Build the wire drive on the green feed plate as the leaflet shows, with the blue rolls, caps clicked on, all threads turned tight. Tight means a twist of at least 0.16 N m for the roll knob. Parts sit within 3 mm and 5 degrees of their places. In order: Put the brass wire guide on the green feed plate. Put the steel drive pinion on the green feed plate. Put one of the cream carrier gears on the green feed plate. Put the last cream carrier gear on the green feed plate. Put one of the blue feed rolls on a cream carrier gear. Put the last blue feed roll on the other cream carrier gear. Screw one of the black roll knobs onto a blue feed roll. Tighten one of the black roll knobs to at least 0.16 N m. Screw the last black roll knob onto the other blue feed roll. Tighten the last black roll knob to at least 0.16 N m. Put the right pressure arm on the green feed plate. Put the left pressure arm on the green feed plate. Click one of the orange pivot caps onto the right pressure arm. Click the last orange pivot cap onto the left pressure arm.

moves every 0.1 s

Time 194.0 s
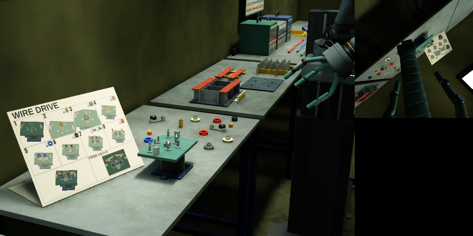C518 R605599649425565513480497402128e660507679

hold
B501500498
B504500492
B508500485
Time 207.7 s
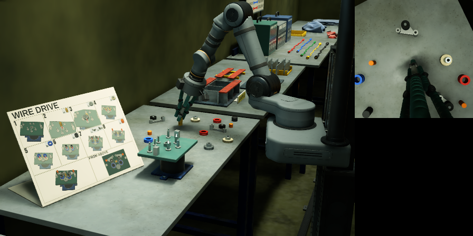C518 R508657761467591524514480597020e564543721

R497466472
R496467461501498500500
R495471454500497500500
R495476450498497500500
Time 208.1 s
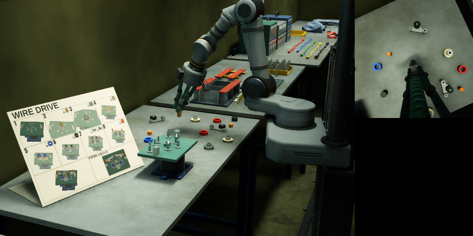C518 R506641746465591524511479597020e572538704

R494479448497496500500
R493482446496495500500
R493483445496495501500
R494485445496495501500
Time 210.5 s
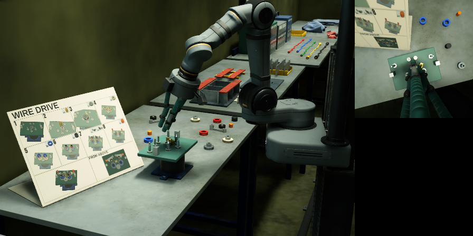C518 R495630648464592516494480598018e570537658

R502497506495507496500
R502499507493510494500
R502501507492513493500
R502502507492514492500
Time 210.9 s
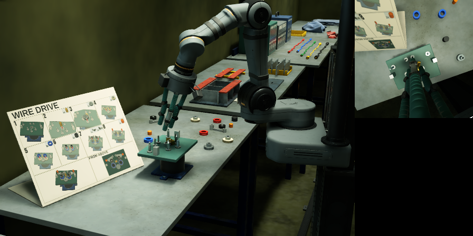C518 R496629650473596512507489599028e567537660

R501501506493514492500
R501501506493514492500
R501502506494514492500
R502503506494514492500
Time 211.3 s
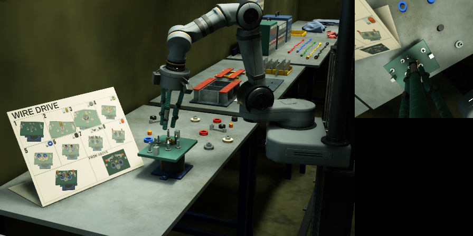C518 R496629653485599507524497597028e560538662

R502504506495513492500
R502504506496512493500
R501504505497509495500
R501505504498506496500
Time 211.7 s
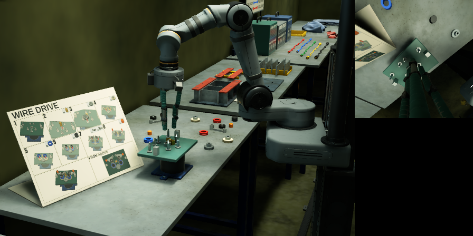C518 R497631656498600501543500590028e554540664

R501505502499503498500
R500505501
hold
hold
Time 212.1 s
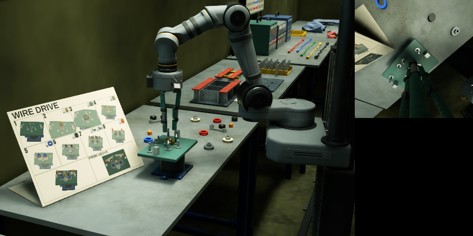C518 R497633656500600500545500589028e552540664

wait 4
R500501500
hold
hold
hold
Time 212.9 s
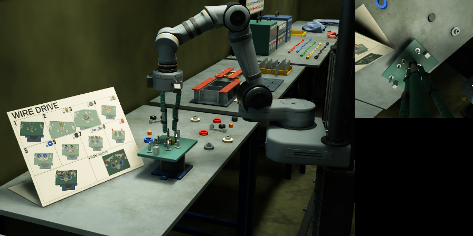C518 R497633656500600500545500589028e552540664

R497504500500498500497
R495508500500496500500
R496512500500496500496
R499514500
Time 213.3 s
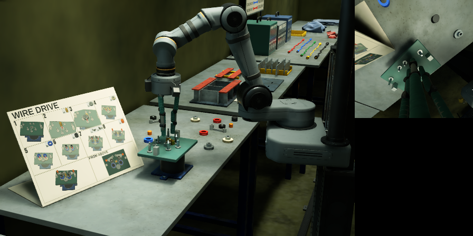C518 R496636656500600500541500591028e550541664

R500514499500500500500
R500513499
R500510500
R500507500
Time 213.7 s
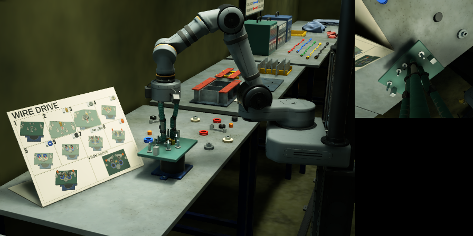C518 R496642656500600500541500591024e547542664

R501504500
R501501499
R501500498500500500497
R501500498500500500497
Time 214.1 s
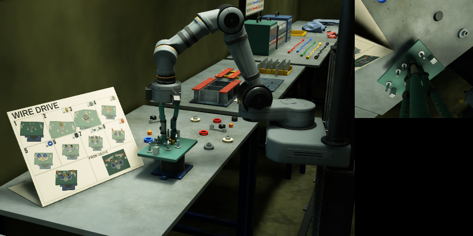C518 R496643655500600500541500591022e547542663

hold
hold
R501500500500500500487
hold
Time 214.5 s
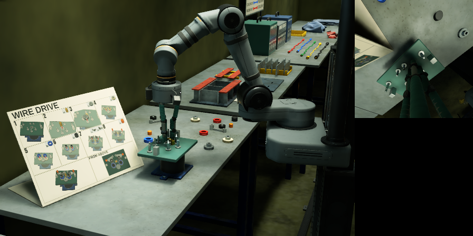C518 R496643655500600500541500591016e547542663

hold
hold
hold
hold
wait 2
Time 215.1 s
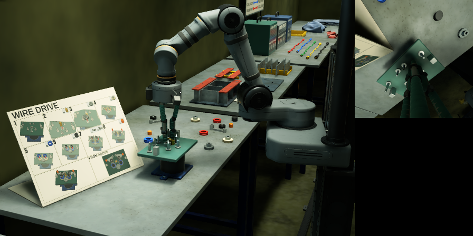C518 R496643655500600500541500591015e548542663

R500490500
R500479500500500501500
R501471502499501505500
R502468507498503509500
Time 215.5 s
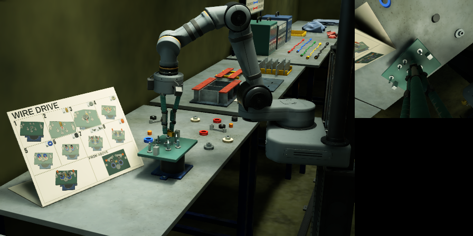C518 R496634656495600499542503591015e553540664

R504471520498505513500
R506479532499507515500
R507489541499509515500
R507498545500511513500
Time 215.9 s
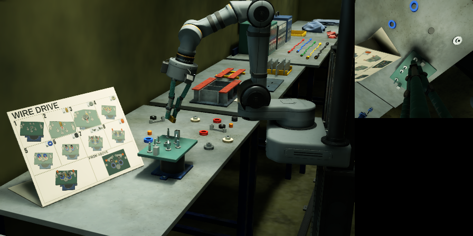C518 R499626671472596499550515585015e573537670

R507505548500513511500
R507510550500515510500
R507513551500516507500
R507516550500516504500
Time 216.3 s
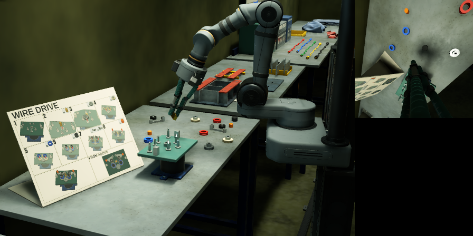C518 R502631692461592506565523572015e583538674

R506518550499516500500
R506520549499517497500
R505522548498516493500
R504523546496515491500
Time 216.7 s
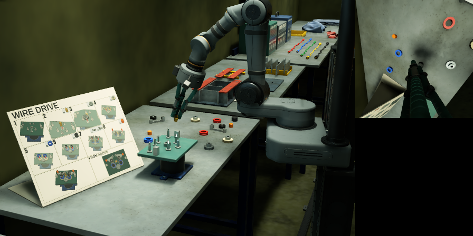C518 R504640713469594511582520554015e573537682

R503523544495513489500
R503524541495511487500
R503525537494509486500
R502525533494508486500
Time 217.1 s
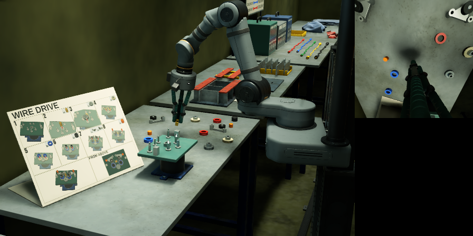C518 R506651731490599505592507538015e555541698

R502525528495505489500
R502524521496503492500
R501522512
R500519506
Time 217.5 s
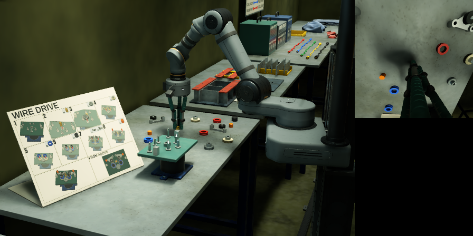C518 R506661739501600500594499534015e543549712

R500512501
R500506500500500500500
R500502500
hold
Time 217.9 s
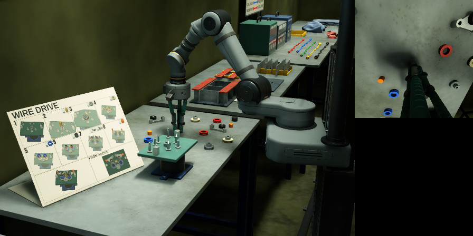C518 R506664739501600500594499534015e541551713

hold
R500500499
R500502499
R500504500
R500505500
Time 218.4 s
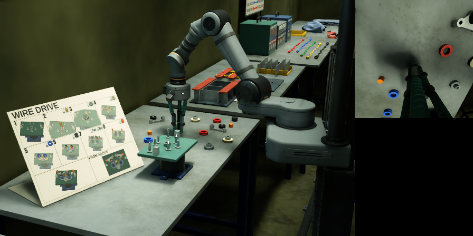C518 R506664739501600500594499534015e541551713

R500505500
R500505500
R500504500
R500500500
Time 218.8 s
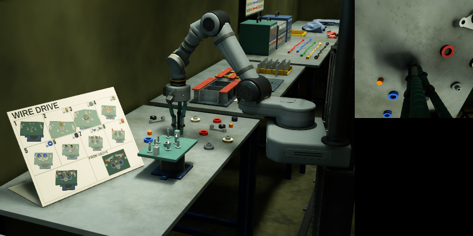C518 R506666739500600500594500534015e540551714

hold
hold
hold
hold
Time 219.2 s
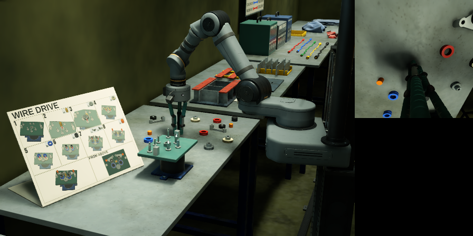C518 R506666739501600500594499534015e540551713

hold
R500500500500500500510
hold
hold
hold
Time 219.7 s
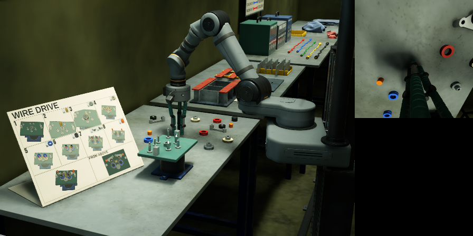C518 R506666739501600500594499534025e540551713

R500497500
R500487500
R500480499502500500507
R500482495508500498500
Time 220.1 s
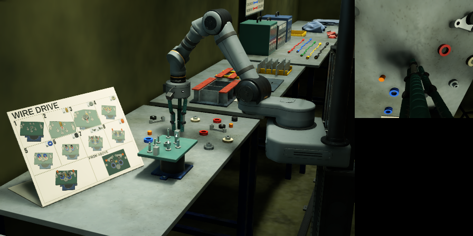C518 R506661739500600501594499534026e543549711

R499488490515500497500
R497493488519500497500
R497495487519499497500
R497496489519499496500
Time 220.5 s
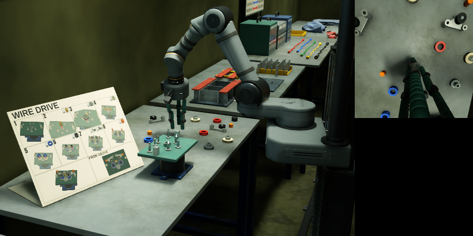C518 R506657734504597525594488533032e542546696

R497497489520500496500
R497499488520500496500
R497499487520499497500
R497499489518499497500
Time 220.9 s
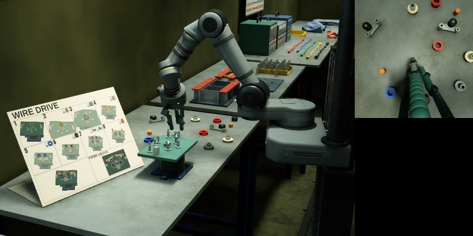C518 R505656729509586550592474528032e535548681

R497499489516500498500
R497500490512500498500
R498501491508500499500
R499503494504500499500
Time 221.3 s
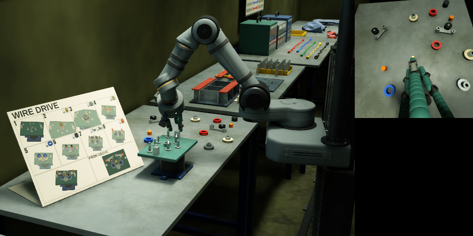C518 R503656725511575565592467522032e529552672

R500504497
hold
hold
hold
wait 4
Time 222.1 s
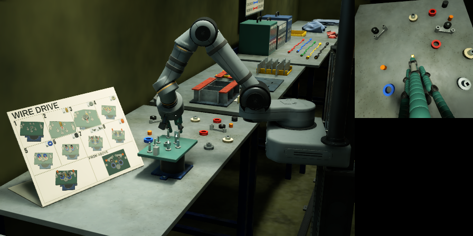C518 R503657724512575566592466522032e528553672

R502505504500499500496
R503509508500499500493
R503513511
R502514512
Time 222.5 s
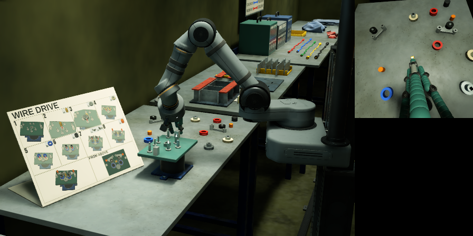C518 R504661727511574566591466523025e526555674

R501512510
R501508507
hold
R501501500
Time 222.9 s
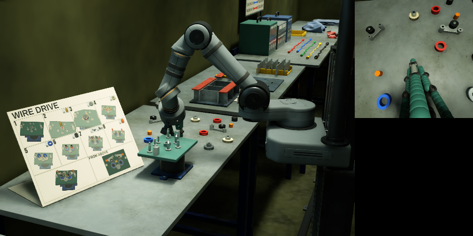C518 R505664730511574566591466523025e524557677

hold
R500500500500500500496
hold
R500500500500500500484
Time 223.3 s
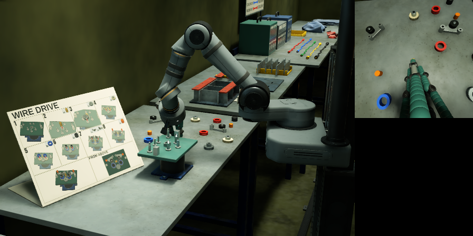C518 R505664730511574566591466523021e524557677

R500501500
hold
hold
R500501500
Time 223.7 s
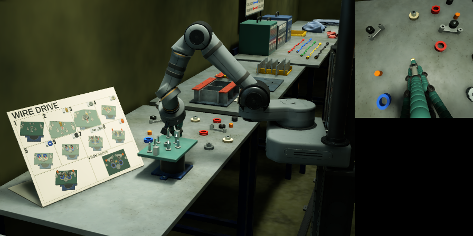C518 R505664730511574566591466523015e524557677

hold
hold
R500491500
R500482500499500501500
R501482501496501505500
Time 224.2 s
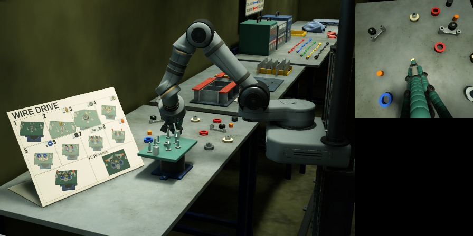C518 R505661730510575565592467523015e527554676

R502489502492503508500
R501494502488504510500
R501498502486505512500
R502499502485505512500
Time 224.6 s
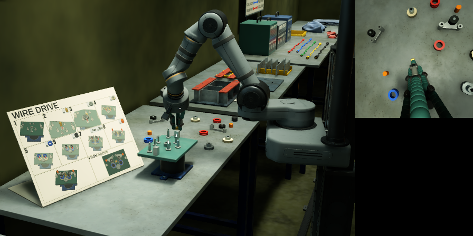C518 R505657731502585553596485522015e537547681

R502499501485505512500
R501499502485505511500
R501499502485505511500
R501500502484505511500
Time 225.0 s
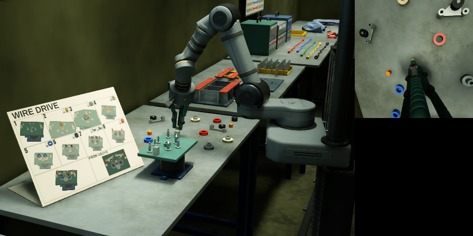C518 R506657731491593536599503517015e548543689

R501500502484505511500
R501500503483505510500
R501500503483505510500
R502500502483505510500
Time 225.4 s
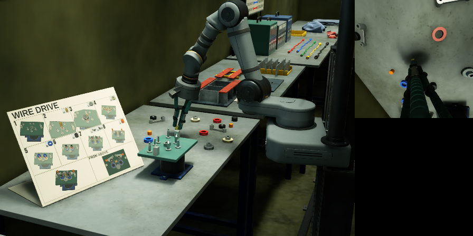C518 R506657733477596514597522505015e556541703

R502500502483505509500
R502500501482505509500
R501500501481505509500
R501499501481505509500
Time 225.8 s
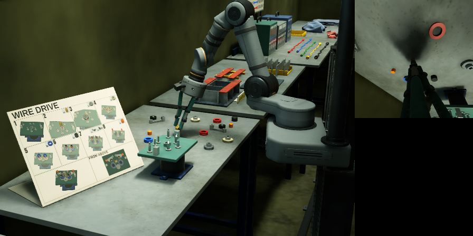C518 R507657734466594492594534490015e564542718

R500499501482505509500
R500500501482505508500
R500500501482505507500
R500500502481505507500
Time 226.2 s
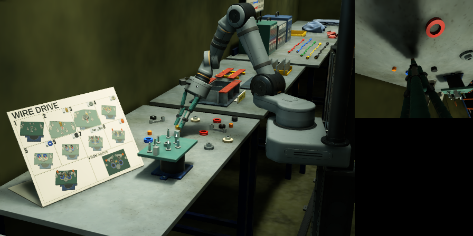C518 R508657734454585472588539474015e567546732

R501500502482504507500
R501501502483504506500
R501501501485504505500
R501503501489502504500
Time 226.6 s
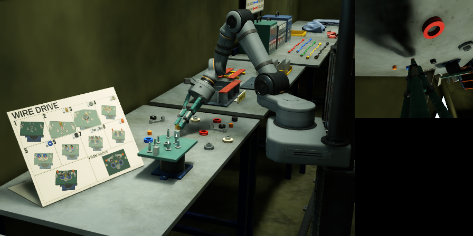C518 R508657735446571456583538459015e567554745

R500504501493501502500
R500505500496501501500
R500505499
hold
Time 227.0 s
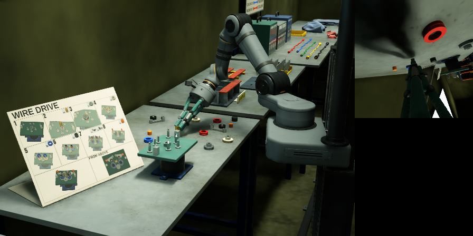C518 R508659736443567452581537456015e567558750

R500501500
hold
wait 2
R500501500
R500503500
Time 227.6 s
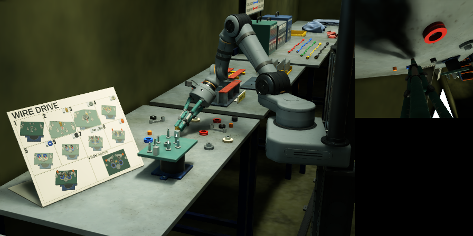C518 R508660736443567452582537456015e567558750

R500505500
R501506500
R501506500
R500506500
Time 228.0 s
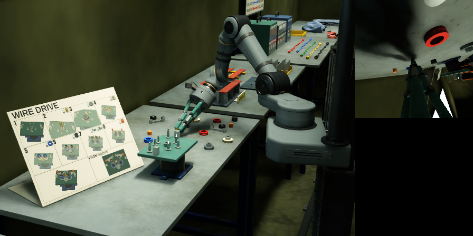C518 R508662736443566451581537455015e566559752

R500500500
hold
hold
hold
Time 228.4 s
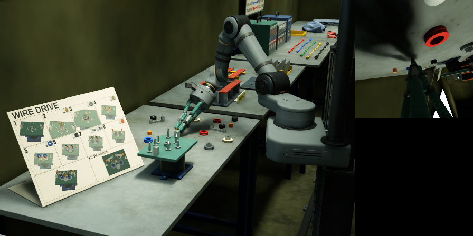C518 R508662735443567452582537456015e566559751

hold
hold
R500499500500500500510
R500498500
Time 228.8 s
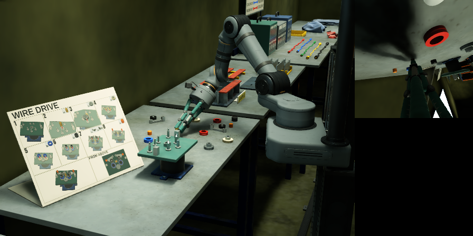C518 R508661736443567452582537456017e566559751

R500498500
R501498500500500500507
R503495502
R506490505
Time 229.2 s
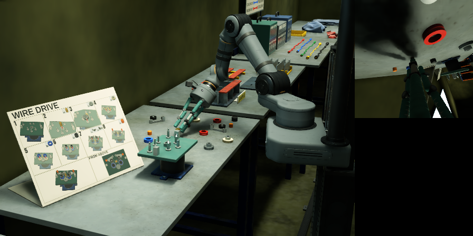C518 R509660736443567452582537456026e567558751

R511481510
R514473512
R513466512
R510465509500500500503
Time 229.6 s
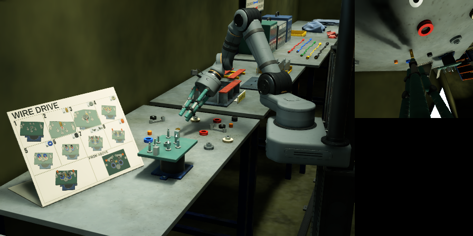C518 R514647741443567452581537456026e575552747

R505477505
hold
hold
hold
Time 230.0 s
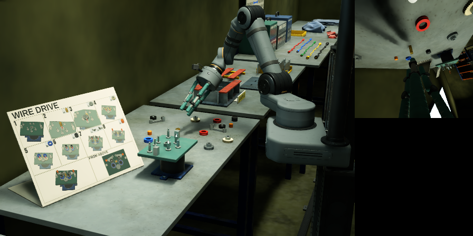C518 R515643742443567452581537455029e578549744

hold
hold
R500494500501499500512
R499488500503498501500
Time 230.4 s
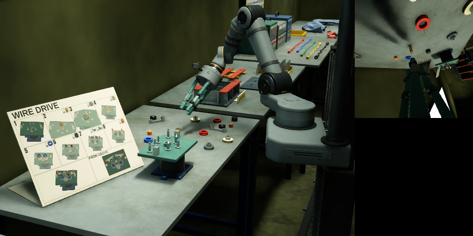C518 R515642742444567452582538457031e578549744

R497491498508495502500
R495498497512493502500
R494501496515492502500
R494502497516491502500
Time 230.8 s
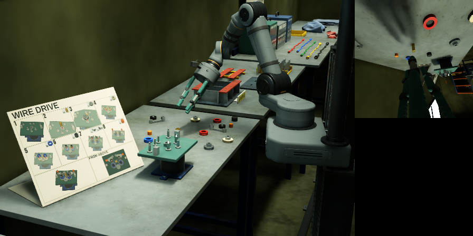C518 R513640740446574460584547473041e579545737

R496502497516490502500
R497501498516490502500
R497501498515489501500
R496502498515489501500
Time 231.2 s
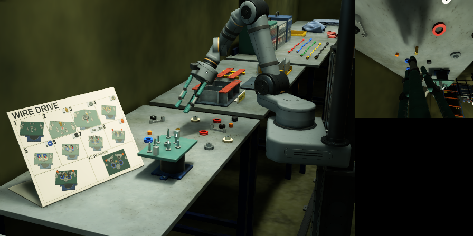C518 R512641739450581470585552498041e578542730

R496502497515489501500
R497502498515490500500
R497502498516489499500
R497502498515489499500
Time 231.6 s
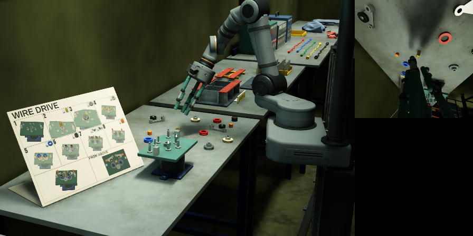C518 R510642738454587481583550524041e578540723

R497501498515489499500
R497502498514488499500
R497502498514488498500
R497502498515488497500
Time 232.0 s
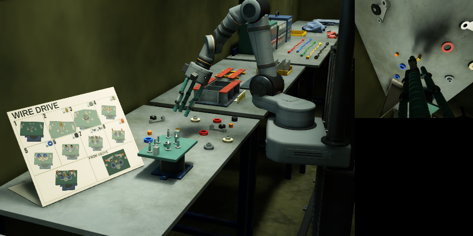C518 R509642738457590491579542545041e577539717

R497502498515488497500
R497502497514488497500
R497502498513488496500
R497503498513488496500
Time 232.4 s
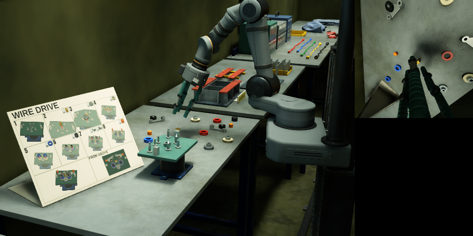C518 R508643736462592503570527566041e575538710

R497503498514488495500
R497503498514488495500
R497503498513488495500
R497504498513488494500
